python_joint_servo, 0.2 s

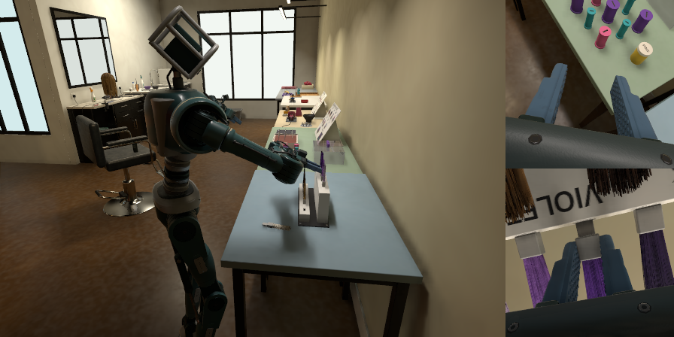R joints 60 26 -85 101 -4 -103 -80, 560 -166 164, 79 -48 -38, 52 85 0, 21. L joints -13 49 33 134 37 -83 -150, 413 462 268, 74 27 -62, 34 -94 0, 44. Torso joints 499. Base. Camera -149 -1133 619, 36 86 -36, 92 -39 -2
right.servo_j([1.044, 0.459, -1.489, 1.762, -0.073, -1.803, -1.398])
right.gripper.move(0.021)
left.servo_j([-0.223, 0.859, 0.584, 2.340, 0.653, -1.457, -2.610])
left.gripper.move(0.044)
torso.move(0.499)
base.move(0.000, 0.000, 0.000)

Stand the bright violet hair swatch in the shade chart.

right.servo_j([1.035, 0.457, -1.495, 1.751, -0.080, -1.794, -1.389])
right.gripper.move(0.010)
